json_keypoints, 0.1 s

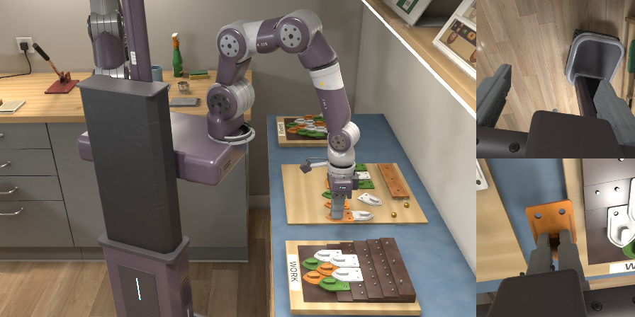R 26 -502 98, 1 1 -100, -93 -36 -1, 11. L 364 377 263, 0 0 -100, 0 -100 0, 94. Base. Camera -1066 -697 849, 81 35 -47, 39 -92 -3
{"right": {"points": [24.6, -502.8, 218.4, 40.2, -496.2, 98.6, 11.4, -507.3, 98.2]}, "left": {"points": [364.0, 377.1, 383.3, 364.1, 320.0, 263.3, 364.2, 434.0, 263.2]}, "base": [0.0, 0.0, 0.000]}

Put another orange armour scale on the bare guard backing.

{"right": {"points": [-20.4, -516.8, 211.7, -11.2, -512.1, 91.7, -30.0, -519.4, 91.7]}, "left": {"points": [363.9, 377.4, 383.1, 364.1, 320.2, 263.2, 364.2, 434.2, 263.0]}, "base": [0.1, 0.1, 0.000]}
